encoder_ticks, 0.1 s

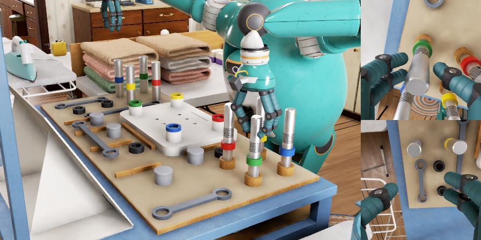R joints 109 95 -59 103 111 -110 -51, 427 -367 278, 0 0 -100, 0 100 0, 56, tips 0 -37 145, 12 36 147, -12 36 147. L joints 102 103 -75 118 -76 91 -37, 401 387 150, -3 6 -100, 26 -96 -7, 30, tips 0 24 146, 12 -23 146, -12 -23 146. Torso joints 426. Base. Camera 1012 1100 516, -47 -81 -35, -86 51 0
3290,3134,1373,3221,3316,800,1464,56,0,-37,145,12,36,147,-12,36,147,3211,3220,1200,3387,1183,3080,1632,30,0,24,146,12,-23,146,-12,-23,146,426,0,0,2048

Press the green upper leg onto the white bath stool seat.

3290,3134,1373,3221,3317,800,1465,56,0,-37,146,12,36,147,-12,36,147,3212,3218,1201,3387,1184,3081,1634,20,0,19,146,12,-19,146,-12,-19,146,426,0,0,2048
